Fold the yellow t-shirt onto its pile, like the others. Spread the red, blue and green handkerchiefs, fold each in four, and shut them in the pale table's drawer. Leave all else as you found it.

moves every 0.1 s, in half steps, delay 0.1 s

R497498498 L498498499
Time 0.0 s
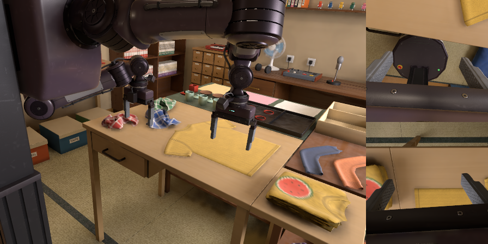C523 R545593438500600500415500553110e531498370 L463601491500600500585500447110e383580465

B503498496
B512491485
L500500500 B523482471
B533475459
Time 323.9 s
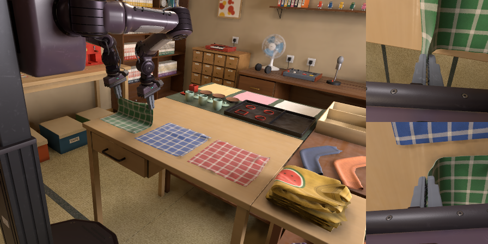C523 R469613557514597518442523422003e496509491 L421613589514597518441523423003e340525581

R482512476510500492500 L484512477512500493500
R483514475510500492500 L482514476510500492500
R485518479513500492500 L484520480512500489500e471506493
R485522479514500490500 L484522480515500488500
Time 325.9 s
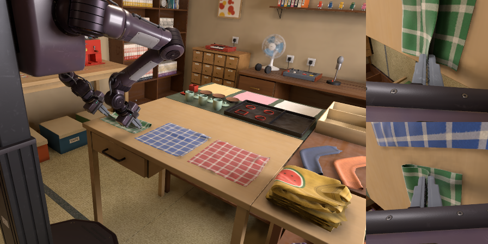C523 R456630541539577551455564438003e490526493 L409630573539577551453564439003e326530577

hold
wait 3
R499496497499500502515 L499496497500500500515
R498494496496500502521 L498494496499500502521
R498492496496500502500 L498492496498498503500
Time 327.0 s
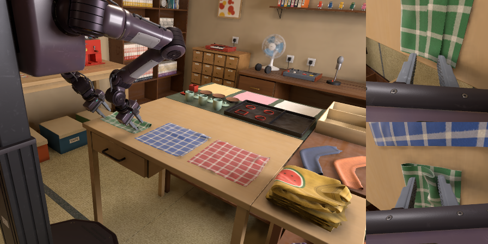C523 R455629540535581547452558435043e492525492 L408629572536581547452559435042e322530576

R494494491491500506504 L493496488490500508504
R494498491490500508500 L494498491490500508500
R495498490489500510500 L494500491489500510500
R493498488486500510500 L495500490486500510500
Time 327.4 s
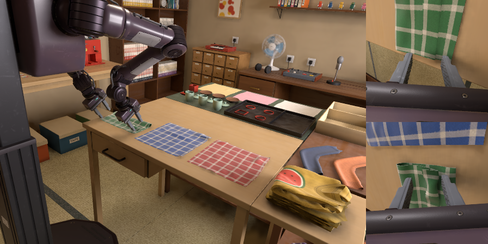C523 R454628538530586540449550430047e493523491 L407628570530586540448551431046e321531575

R493500488487500508500 L494498491487500508500
R497500493494500506500 L494498494494500506500
hold
hold
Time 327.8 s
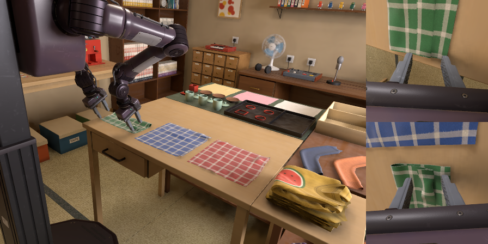C523 R453628537526590535447544428047e494523490 L406628569527590535446544428046e321532575

hold
R499496504496500502500 L507496500496500502500
R501492510491500506489 L512490503491500506489
R503488514490502508500 L514488504490500508500
R504488517490502508478 L516488505490500508478
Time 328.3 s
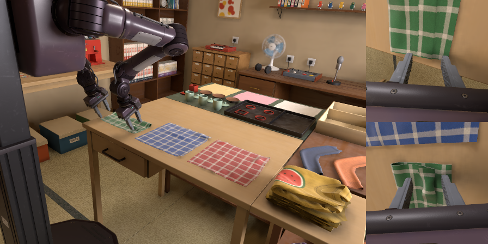C523 R453627539524592531446539426047e495521490 L407627570524592532445540427046e324533575

R504490517489500510500 L516490505489500510500
R501490517488500511484 L516490505488500511477
R501492517486502510500 L517490506485500512500
R501494517486502510500 L519494508485502512500
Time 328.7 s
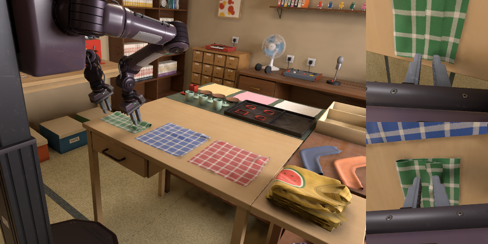C523 R454625543517596522442528423014e494520491 L411625572517596523442529424014e332533577

R501498517486502510500 L520498506485502512500
R501500517485500512500e487496516 L522500507485500512500
R500504519485500512500 L522502510486500510500
R502506518486500510500 L522506510486500510500
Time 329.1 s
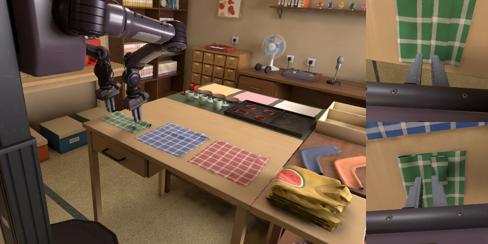C523 R454625547509599511440514421014e492519494 L416625574509599511440514422014e341533578

R500508514486500510500 L519508508488500511500
R501510510489500510500 L514510504488500511500
R499512504490500508500 L509512501489500510500
R498514499493500507500 L504514498491500506500
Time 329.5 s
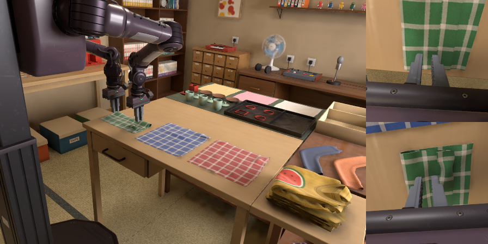C523 R454628551501600501439502420014e488521497 L420628576501600501439501421014e350534578

R497522498495500504500 L501522498
R499528497 L498528499
R499518497 L498518499500500500500
hold
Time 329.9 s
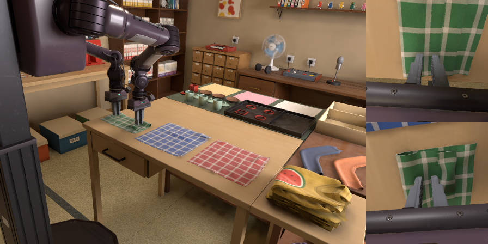C523 R454633551499600497439497420014e486524498 L420633576499600498439498421014e352536577

R501498498 L499498497
hold
hold
R499502497
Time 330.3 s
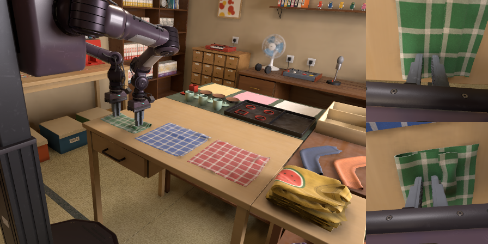C523 R454633551499600498439498420014e486524498 L420633576499600498439498421014e352536577

R499504497 L499500497
R499504497
R499504497 L499500497
R499506497
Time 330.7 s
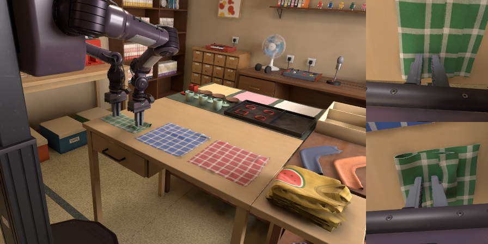C523 R454634551499600498439498421014e486525498 L420633576499600498439498421014e352537577

R499506497
R499508497 L500500500
R499506497499500502506 L500502500500500500506
R498506496 L499500497
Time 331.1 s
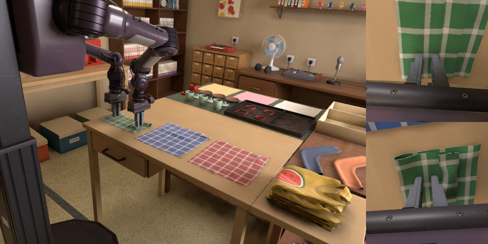C523 R454634551499600498439498421014e486525498 L420633576499600498439498421014e352537576

R499506494500500500512 L498500496500500500512
R495506492 L496500495
R494504491500500500517 L495500492500500500518
R497504491 L495498492
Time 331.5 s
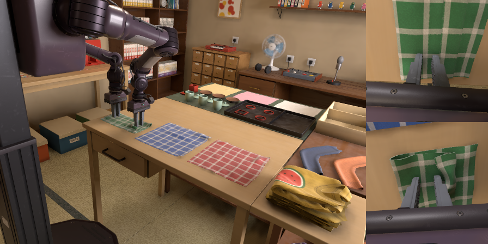C523 R453634550499600498439498420031e486525498 L419634575499600498439498421029e352537576

R498504492499500502506 L496500495500500500506
R495506490 L497500493
R497506491500500500506 L495500492500500500506
R495506490 L495502492
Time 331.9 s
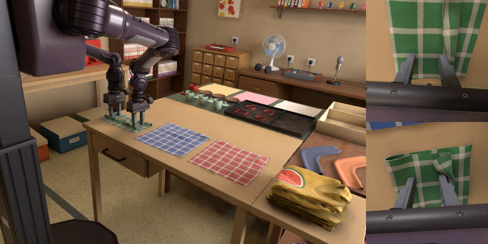C523 R453634549499600498439498420043e487525497 L418634574499600498439498421043e351537576

R495506490499500502506 L495500492500500500506
R493506488 L494500491
R495506490497500501506 L494502494499500502506
R494506487 L494502494
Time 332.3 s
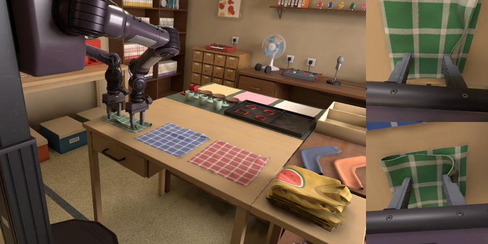C523 R452634548499600499439499420054e487525497 L418634573499600498439498421055e350537576

R495506490499500502506 L494502494500500500506
R493506488 L494502491
R497506491497500501507 L495502492499500502507
R496506488 L494502491499500502500
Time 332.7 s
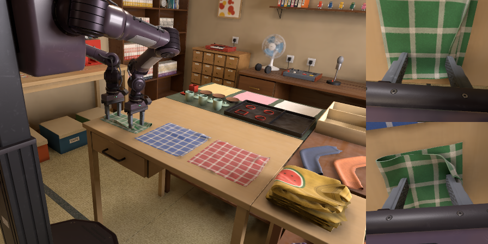C523 R451634547499600499439499421066e487525496 L417634572499600498439498421066e349537576

R497506491499500502506 L494502494500500500506
R495506490 L495500492
R495506490497500501507 L495502492499500502506
R494506487 L495502492
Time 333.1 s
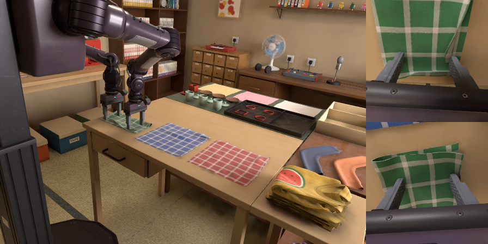C523 R450634546499600499439498421078e488526496 L416634571499600498439498421079e348538576

R495506490499500502506 L494502494500500500507
R494506487 L493502493
R495506490 L494500491
R495506490 L495502492499500502497
